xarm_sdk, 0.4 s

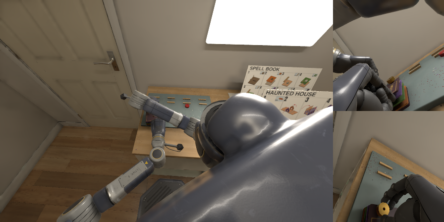R 495 -271 70, 1 0 -100, 50 -87 0, 14, tips 12 31 124, 25 61 126, 7 59 124, -10 42 59, -21 41 54. L 382 -271 52, 52 -44 -73, -56 47 -68, 0, tips 21 -44 80, 18 -47 124, 6 -43 74, -10 -40 66, -22 -39 60. Base. Head -41 52. Camera 90 -50 627, 46 -41 -79, -66 -75 0
right.set_servo_cartesian([494.9, -270.6, 70.1, 179.8, -0.7, 30.1])
right.set_gripper_position(122)
right.move_thumb(11.9, 31.1, 123.8)
right.move_index(24.5, 61.1, 125.8)
right.move_middle(6.5, 58.6, 124.4)
right.move_ring(-10.2, 41.8, 59.4)
right.move_little(-21.4, 40.6, 53.8)
left.set_servo_cartesian([382.2, -270.5, 51.8, -137.0, 0.0, -129.8])
left.set_gripper_position(0)
left.move_thumb(20.7, -43.8, 80.3)
left.move_index(17.8, -46.6, 124.2)
left.move_middle(6.2, -43.4, 74.5)
left.move_ring(-10.1, -40.1, 66.2)
left.move_little(-22.4, -39.1, 59.9)
base.move(0.0, 0.0, 0.0)
head.move(-41.3, 51.7)

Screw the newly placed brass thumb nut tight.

right.set_servo_cartesian([494.4, -271.1, 68.5, 180.2, 0.0, 30.1])
right.set_gripper_position(119)
right.move_thumb(12.6, 31.2, 124.1)
right.move_index(24.7, 60.9, 126.0)
right.move_middle(6.4, 58.7, 125.0)
right.move_ring(-10.2, 41.2, 60.1)
right.move_little(-21.6, 39.8, 54.5)
left.set_servo_cartesian([381.5, -271.0, 51.9, -137.0, 0.1, -129.9])
left.set_gripper_position(2)
left.move_thumb(20.7, -44.0, 80.2)
left.move_index(17.3, -48.1, 124.3)
left.move_middle(6.5, -43.1, 74.4)
left.move_ring(-10.2, -40.1, 66.2)
left.move_little(-22.2, -39.0, 60.5)
base.move(0.1, 0.0, 0.0)
head.move(-41.2, 51.7)
